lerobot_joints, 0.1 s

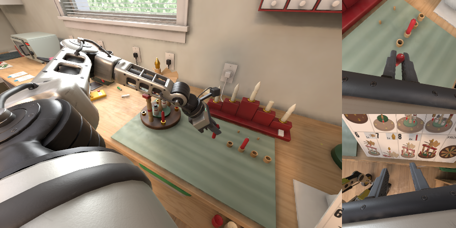R joints 142 98 -121 127 -81 80 -3, 367 -335 1095, 41 29 -87, 57 -82 0, 44. L joints 100 73 -121 122 -107 26 11, 447 203 962, 50 -50 -71, -71 -71 0, 13. Torso joints 446. Base. Head 49 41. Camera 96 64 1328, 50 57 -65, 75 -66 0
{"right_j1.pos": 141.5, "right_j2.pos": 98.1, "right_j3.pos": -120.7, "right_j4.pos": 126.7, "right_j5.pos": -81.2, "right_j6.pos": 80.2, "right_j7.pos": -2.9, "right_grip.pos": 40, "left_j1.pos": 100.3, "left_j2.pos": 72.8, "left_j3.pos": -121.0, "left_j4.pos": 122.1, "left_j5.pos": -107.0, "left_j6.pos": 26.1, "left_j7.pos": 10.6, "left_grip.pos": 12, "t1.pos": 445.9, "forward.pos": 0.0, "left.pos": 0.0, "turn_left.pos": 0.0, "pan.pos": 48.8, "tilt.pos": 40.7}

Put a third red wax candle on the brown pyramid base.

{"right_j1.pos": 141.6, "right_j2.pos": 98.1, "right_j3.pos": -120.7, "right_j4.pos": 126.8, "right_j5.pos": -81.2, "right_j6.pos": 80.2, "right_j7.pos": -2.9, "right_grip.pos": 40, "left_j1.pos": 101.5, "left_j2.pos": 85.3, "left_j3.pos": -121.4, "left_j4.pos": 128.2, "left_j5.pos": -105.1, "left_j6.pos": 29.6, "left_j7.pos": 4.3, "left_grip.pos": 0, "t1.pos": 445.9, "forward.pos": -0.2, "left.pos": -0.1, "turn_left.pos": 0.0, "pan.pos": 48.6, "tilt.pos": 40.7}
